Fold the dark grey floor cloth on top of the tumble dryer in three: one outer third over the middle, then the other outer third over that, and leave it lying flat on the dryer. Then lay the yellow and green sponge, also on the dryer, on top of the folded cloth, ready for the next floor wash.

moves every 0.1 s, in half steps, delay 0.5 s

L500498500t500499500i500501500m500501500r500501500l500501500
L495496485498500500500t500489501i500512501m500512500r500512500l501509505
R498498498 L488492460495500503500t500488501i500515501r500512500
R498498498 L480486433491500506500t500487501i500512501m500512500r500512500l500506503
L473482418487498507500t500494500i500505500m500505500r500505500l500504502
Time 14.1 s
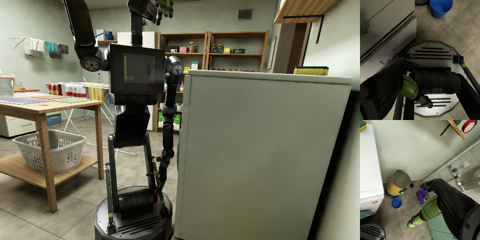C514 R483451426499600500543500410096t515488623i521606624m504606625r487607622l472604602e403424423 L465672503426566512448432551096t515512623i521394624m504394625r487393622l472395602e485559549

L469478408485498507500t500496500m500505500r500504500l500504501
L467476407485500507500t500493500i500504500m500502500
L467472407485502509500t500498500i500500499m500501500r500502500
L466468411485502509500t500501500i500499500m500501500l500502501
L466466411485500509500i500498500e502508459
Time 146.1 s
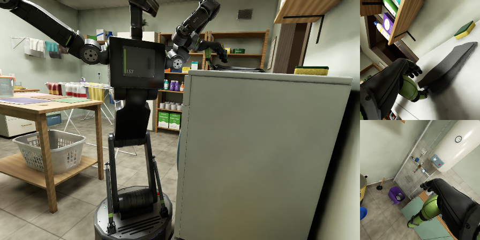C514 R400427393503597476509476403096t515488623i521606624m504606625r487607622l472604602e340438428 L548483468554582519420557481050t515485624i521421626m504420625r487420622l473418609e534413504

L501498504
L501498506i500506500m500505500r500505500l500505500
L502498508t500497500i500506500m500505500r500505500l500505500
L503498505t500497500i500506500m500505500r500505500l500505500
L505496503t500497500i500506500m500505500r500505500l500505500
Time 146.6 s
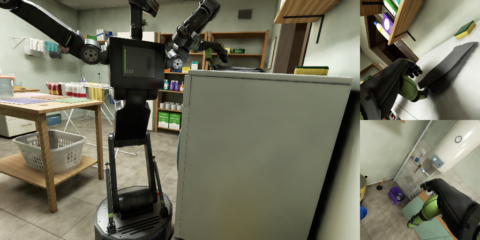C514 R400427393503597476509476403096t515488623i521606624m504606625r487607622l472604602e340438428 L548483468554582519420557481049t515485624i521421626m504421625r487420622l473418609e535413504

L505496503t500497500i500506500m500505500r500505500l500505500
L505496503t500497500i500506500m500505500r500505500l500505500
L502496502t500496500i500506500m500505500r500505500l500505500
L502496500i500506500m500505500r500505500l500505500
L504496499t500496500i500506500m500505500r500505500l500505500
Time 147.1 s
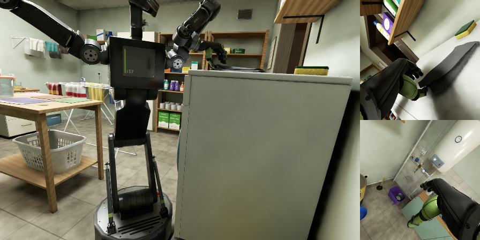C514 R400427393503597476509476403096t515488623i521606624m504606625r487607622l472604602e340438428 L548483469554582519420557481034t515479624i521431626m504429625r487429622l473427609e535413505

L504496499t500496500i500506499m500505500r500505500l500505500
L502496500t500496500i500507499m500505500r500505500l500505500
Lt500496500i500506500m500505500r500506500l500505500
Lt500495500m500505500r500506500l500505500
L500498502t500495500i500505499m500505500r500506500l500505500
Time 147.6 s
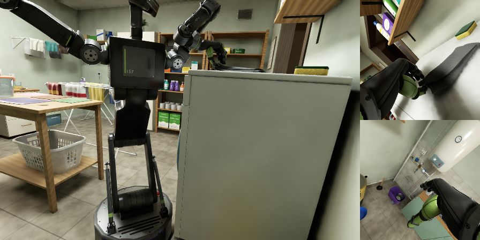C514 R400427393503597476509476403096t515488623i521606624m504606625r487607622l472604602e340438428 L549482468554582519420557481021t515475624i521440626m504437625r487436622l472435609e535413506

Lt500495500i500506499m500505500r500506500l500505500
Lt500495500m500505500r500506500l500505500
Lt500494500m500505500r500505500l500505500
Lt500493500m500505500l500504500
Lt500492499
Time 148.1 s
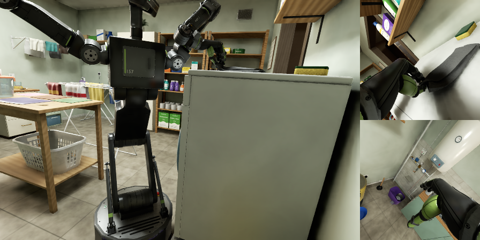C514 R400427393503597476509476403096t515488623i521606624m504606625r487607622l472604602e340438428 L550482468554582520420557481007t516468624i521448626m504445626r487445622l472443609e536413506

Lt500492498m500503499
Lt501487496i499507498m500504498
Lt501483495i499509497m500505497
hold
Lm501505497
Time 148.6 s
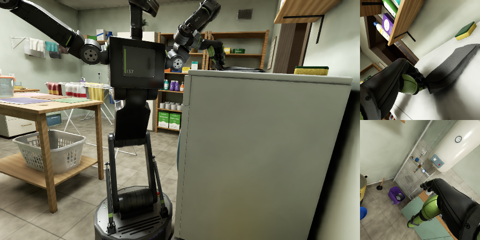C514 R400427393503597476509476403096t515488623i521606624m504606625r487607622l472604602e340438428 L550481468554582519420557481001t515466625i521450626m504451626r487452622l472450609e535413506

Li499509496
hold
L503492504
L506480507
L508472511
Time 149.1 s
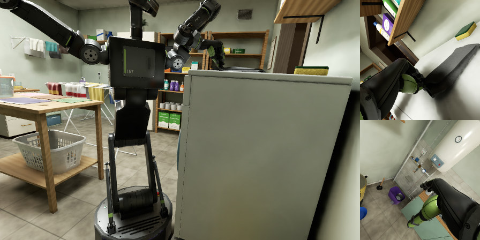C514 R400427393503597476509476403096t515488623i521606624m504606625r487607622l472604602e340438428 L550482468554582519420557481000t515465626i522450626m503452626r487453622l472451609e535413506

L513470514
L515470513e495494536
L513472512e490492533
L506478509e492494522
L503482504
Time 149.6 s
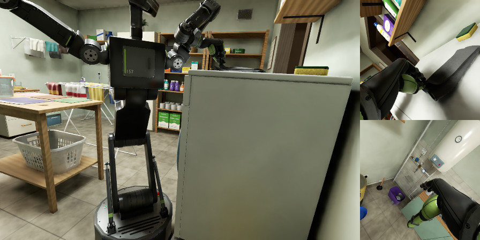C514 R400427393503597476509476403096t515488623i521606624m504606625r487607622l472604602e340438428 L550479468554582520420557481000t515464626i523450626m504451626r487453622l472451609e536413508

L500488502
L500494502
hold
hold
L489500494
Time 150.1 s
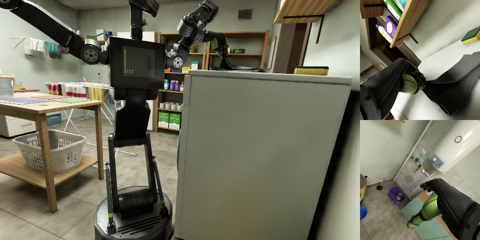C514 R400427393503597476509476403096t515488623i521606624m504606625r487607622l472604602e340438428 L553472471554582519420557481000t515464626i523450626m504451626r487453622l472451609e535411517

L474500485
L467506476
L466514474
L471522475
L475528476
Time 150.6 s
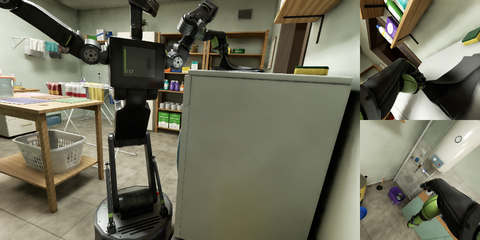C514 R400427393503597476509476403096t515488623i521606624m504606625r487607622l472604602e340438428 L553471470554582520420557481000t515464626i523450626m504451626r487453622l472451609e535411518

L480530482
L485528487
L491524494
L494516499
L498508502
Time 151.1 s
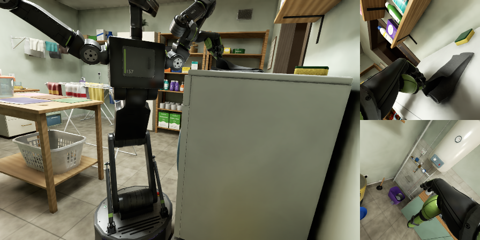C514 R400427393503597476509476403096t515488623i521606624m504606625r487607622l472604602e340438428 L544475463554582520420557481000t515464626i523450626m504451626r487453622l472451609e529409506

L500502502
hold
L501498504
hold
hold
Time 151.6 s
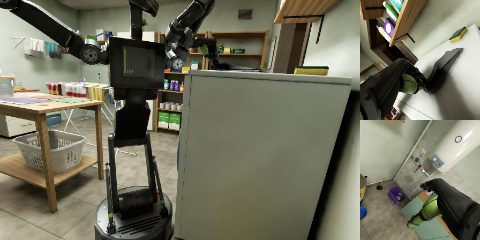C514 R400427393503597476509476403096t515488623i521606624m504606625r487607622l472604602e340438428 L541481460554582520420557481000t515464626i523450626m504451626r487453622l472451609e526410496

L496504503t501487496i498506498m500503498r500498500l500498500
L493508504t500500498i499493501m500490500r500490501l498488502
L493506504499500504500t500515499i500482501m500475501r499472502l499476501
L496502503496500511500t500520500i500476500m500475500r499474500l501475500
L498500502495500513500t500518500i499480499m500484499r501483498l501486499
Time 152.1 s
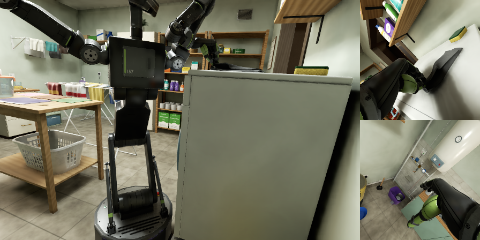C514 R400427393503597476509476403096t515488623i521606624m504606625r487607622l472604602e340438428 L541482460554582519420557481000t515464626i523450626m504451626r487453622l472451609e526410496

L497500505495502513500m500493499r501493498l502492499
L497500505495502513500m500497499l501496499
L496500503496500513500t500501500r500498500
L496500503496500513500
L496500503495500513500l500499500
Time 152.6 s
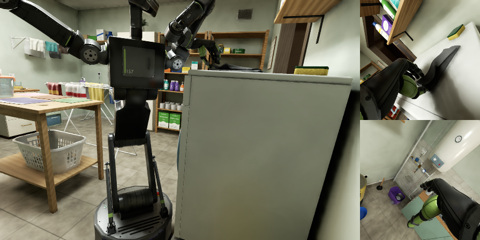C514 R400427393503597476509476403096t515488623i521606624m504606625r487607622l472604602e340438428 L539483460550585518417553480035t515479625i522430626m504427627r486427623l471426610e527411496

L496500503495500513500
L496498503496502513500
L497498505496502513500
L497500505495500513500
L496498503495500513500
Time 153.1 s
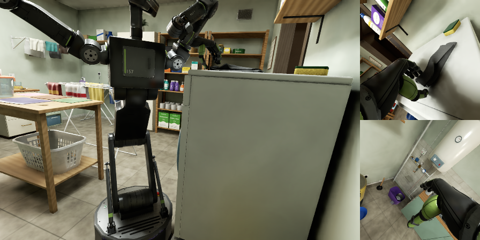C514 R400427393503597476509476403096t515488623i521606624m504606625r487607622l472604602e340438428 L537484460539591514411541479046t515484624i521423625m504423625r487422622l473421609e531411501

L496498501496500513500
L496498503496500513500
L499496504495500513500
L501496504495500513500
L503496504496500511500
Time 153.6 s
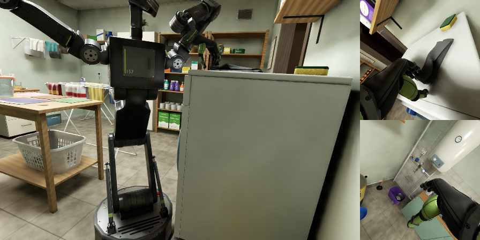C514 R400427393503597476509476403096t515488623i521606624m504606625r487607622l472604602e340438428 L536484460527596510407529478046t515484625i521423625m504423625r487422622l472420609e536413506

L503498504497500507500e516512509
hold
hold
hold
L497498505497500507500
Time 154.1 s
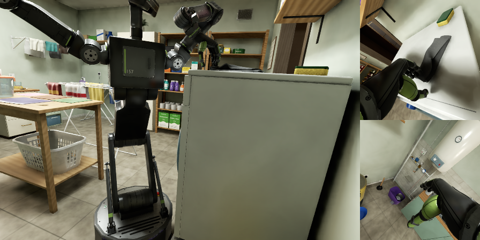C514 R400427393503597476509476403096t515488623i521606624m504606625r487607622l472604602e340438428 L535484460515599506404516477046t515484625i521423625m504423625r487422622l472420609e540415512

L498500509493500514500e529524521
L498500511491500516500e537532523
L498502511495500515500e532530518
L498506509498500511500e518518511
L497508507
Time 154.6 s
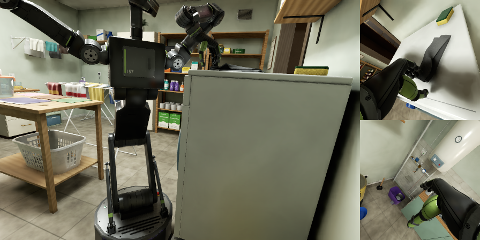C514 R400427393503597476509476403096t515488623i521606624m504606625r487607622l472604602e340438428 L535484460512599505404513477046t515484625i521423625m504423625r487422622l472420609e542417513

L497506505
L496500503
L498482502
L505464503500502502500
L524456505501506504500
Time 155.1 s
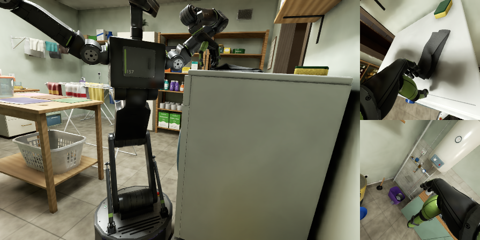C514 R400427393502597476509476403096t515488623i521606624m504606625r487607622l472604602e340438428 L534485461500600500403500477046t515484625i521423625m504423625r487422622l472420609e549423517

L542454506502512508500
L556462507504516511500
L565470507504518511500
L569476507504520511500
L567478507504520511500
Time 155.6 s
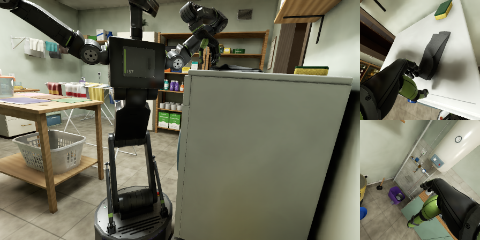C514 R400427393503597476509476403096t515488623i521606624m504606625r487607622l472604602e340438428 L534481461499600500402499478046t515484625i521423625m504423625r487422622l472420609e549423519

L567478507504520511500
L563478508504520511500
L550482506502516510500
L535488503501512506500
L519494502
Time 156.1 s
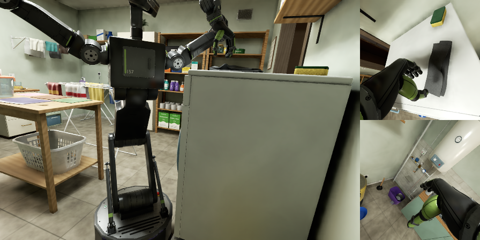C514 R400427393503597476509476403096t515488623i521606624m504606625r487607622l472604602e340438428 L550472463489599505401489494046t515484625i521423625m504423625r487422622l472420609e557433529

L504496501
L498498500500500500500
L496498501
L500498500t500505500i500494500m500494500r500494500l500494500
L519500484499508494500t500517500i500482500m500482500r500484500l500488499
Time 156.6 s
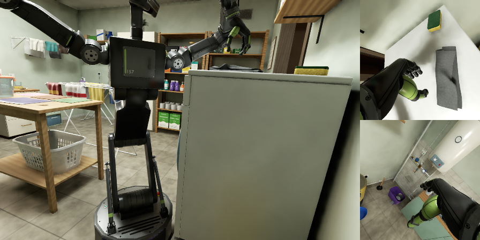C514 R400427393503597476509476403096t515488623i521606624m504606625r487607622l472604602e340438428 L564468464480598510402479508046t515484625i521423625m504423625r487422622l472420609e561441533

L540502463496516489500t501525499i500473499m500475500r500478501l500481494
L558504445491522484500t501521499m500479500r500481500e511514475
L572504432490526480500t500513498i500490498m500488499l500492496
L578506429489526478500m500495500r500493499l500494497
L577506427487528478500l499494497
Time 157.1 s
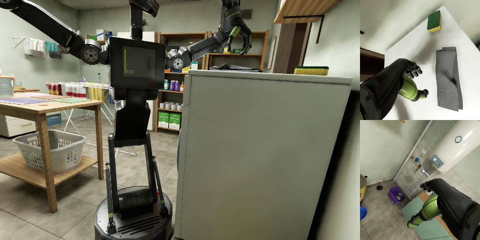C514 R400427393503597476509476403096t515488623i521606624m504606625r487607622l472604602e340438428 L565468463481598510402480509052t515487625i521419626m504419625r487419622l472416610e561441532

L578508429488530480500l499495497
L580508429488528482500e505506473
L580510429489528488500e503504467
L579510427490530492500e503508456
L579512427491530494500e503514446
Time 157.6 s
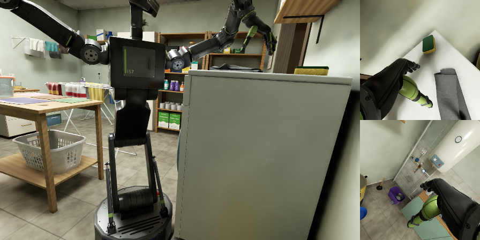C514 R400427393502597476509476403096t515488623i521606624m504606625r487607622l472604602e340438428 L582469448497600506404495529096t515512623i521397625m504394625r487396622l473401605e563443526

L578512429491528494500e500516439
L564510444493522495500
L543506461493516497500
L520500480
hold
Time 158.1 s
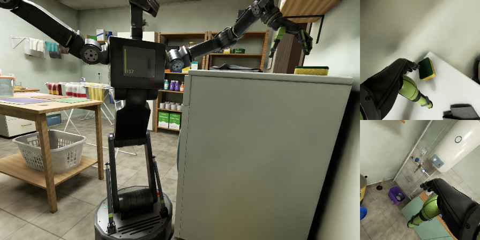C514 R400427393503597476509476403096t515488623i521606624m504606625r487607622l472604602e340438428 L606473426510599496418511556096t515512623i521398625m504394626r487393622l473399604e564445516

hold
hold
hold
hold
hold
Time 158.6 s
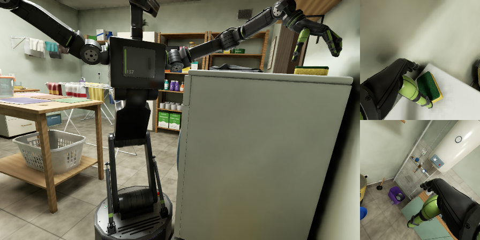C514 R400427393502597476509476403096t515488623i521606624m504606625r487607622l472604602e340438428 L619476414511599490428515568096t515512623i521398625m504394626r487393622l473399604e564449503

L496496499
hold
hold
hold
L502508498505500505500
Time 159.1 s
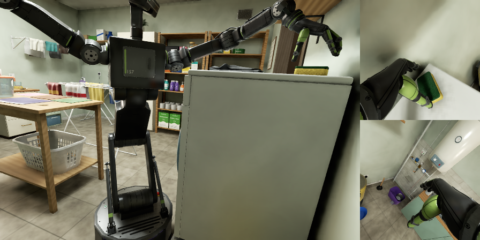C514 R400427393502597476509476403096t515488623i521606624m504606625r487607622l472604602e340438428 L619476414511599489428516567096t515512623i521398625m504394626r487393622l473399604e564449503

L503520495511502512500
L501530494513502512500
L499532496510500510500
L498530500506500507500
L499526504503500504500
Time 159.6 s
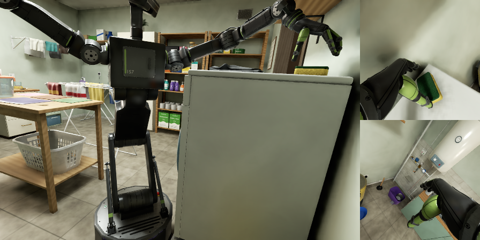C514 R400427393502597476509476403096t515488623i521606624m504606625r487607622l472604602e340438428 L619476414511599490428515567096t515512623i521398625m504394626r487393622l473399604e564449503

L499520504
L498516502
L498508502
Li500496499
hold
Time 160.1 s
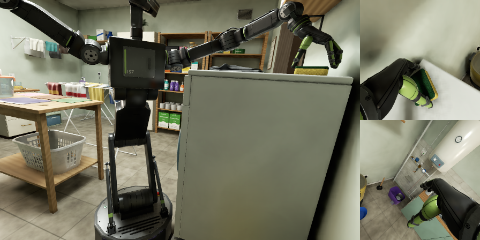C514 R400427393502597476509476403096t515488623i521606624m504606625r487607622l472604602e340438428 L619484412501600498427502569096t515512623i521398625m504394626r487393622l473399604e563451495

Li500496499
Li500499500
Lt500499500
hold
hold
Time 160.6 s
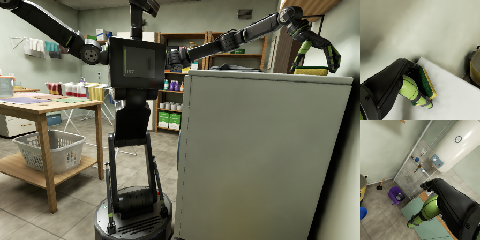C514 R400427393503597476509476403096t515488623i521606624m504606625r487607622l472604602e340438428 L619487413501600499427502569096t515513623i521395625m504394626r487393622l473399604e563453495

L499498504
hold
hold
hold
L496496501
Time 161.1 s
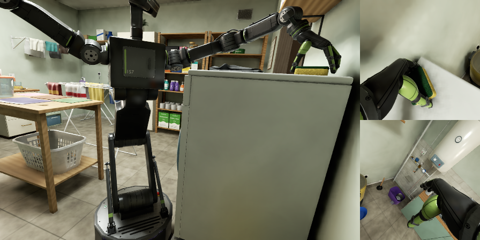C514 R400427393502597476509476403096t515488623i521606624m504606625r487607622l472604602e340438428 L619487413501600499427502569096t515512623i521394624m504394626r487393622l473399604e563453495

hold
Lt500489502i500509502m500511500r500511500l500505503
Lm500512500r500512500
Lt500491501i500507501m500510500r500510500
Li500504500l500502501
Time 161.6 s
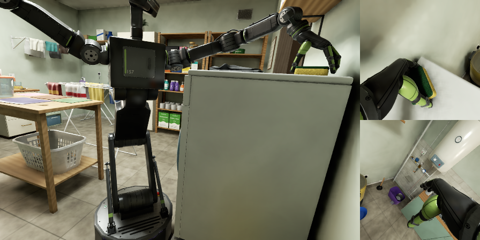C514 R400427393502597476509476403096t515488623i521606624m504606625r487607622l472604602e340438428 L619488413501600499427502569096t515512623i521394624m504394626r487393622l473399604e564453496

L498498502i500504500
Lt500497501i500502500m501500500r500503500l500502501
Lt500491501i500502500m500502499r500504500l500503501
Lt500485502i500505501m500503500
Lt500481501i500507501m500505500
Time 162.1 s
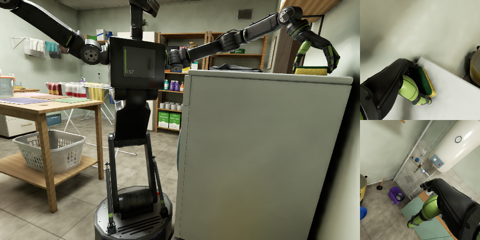C514 R400427393502597476509476403096t515488623i521606624m504606625r487607622l472604602e340438428 L619487413501600499427502569087t515504624i521402626m504403626r487404622l473404606e564453496

Li500507501r500503500
Lt500487500
Lm500504500r500504500l500502501
Lt499494500i500503500r500504500
Lt499497500i500502500m500503500r500504500
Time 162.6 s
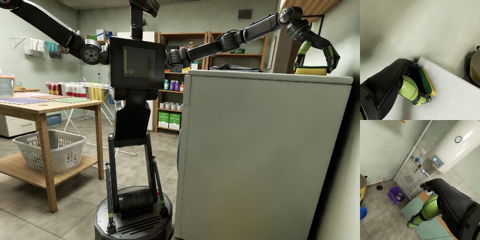C514 R400427393502597476509476403096t515488623i521606624m504606625r487607622l472604602e340438428 L619487413501600499427502569079t516499625i521405626m504405625r487407622l473408608e564453496

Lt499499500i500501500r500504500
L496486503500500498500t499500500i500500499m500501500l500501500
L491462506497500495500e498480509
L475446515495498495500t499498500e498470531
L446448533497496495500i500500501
